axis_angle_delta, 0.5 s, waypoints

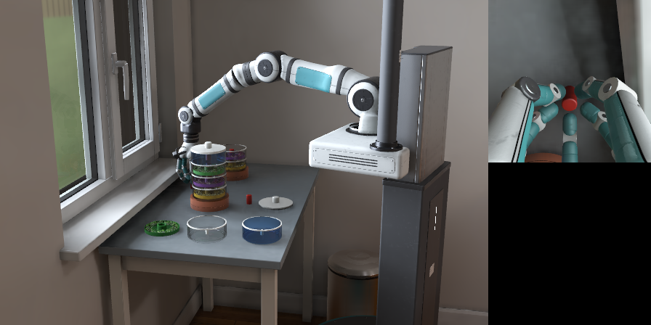R 765 -11 37, 0 0 -100, 61 -79 0, 27, tips 0 -21 146, 22 -7 147, 12 17 147, -13 18 147, -21 -7 147. Base. Camera -601 1783 713, 51 -82 -26, -85 -53 -1

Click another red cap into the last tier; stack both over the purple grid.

position: 0.0 0.0 -1.0; rotation: -0.10 -1.00 0.02 0.1; gripper: 0.1; thumb: 0.0 1.0 -0.3; index: -1.3 0.4 -0.4; middle: -0.8 -1.1 -0.5; ring: 0.8 -1.1 -0.4; little: 1.3 0.5 -0.5
base: 0.0 0.0 0.0
